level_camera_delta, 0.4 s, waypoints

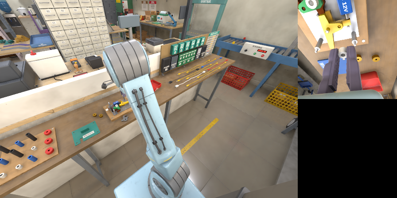R -167 449 546, 1 100 0, -60 0 80, 13. Base. Camera 541, 0 67 74, 100 0 0

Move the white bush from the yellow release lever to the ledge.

R510535595500500500487 B500500500
